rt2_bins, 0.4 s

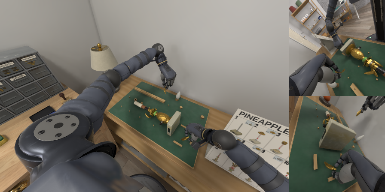R 466 9 26, 0 -1 -100, 56 83 -1, 5, tips 15 32 124, 15 61 125, 6 44 75, -10 40 66, -22 39 60. L 585 258 195, 3 -6 -100, 25 97 -5, 0, tips 14 -39 125, 16 -55 126, 7 -43 71, -10 -40 64, -21 -40 58. Base. Camera 113 51 612, 55 44 -71, 63 -78 0

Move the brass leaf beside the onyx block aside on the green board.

0 128 128 128 128 128 128 255 128 132 127 128 124 128 128 128 128 128 128 128 128 128 128 128 128 128 128 128 128 255 128 128 128 128 128 128 128 128 128 128 128 128 128 128 128 128 128 128
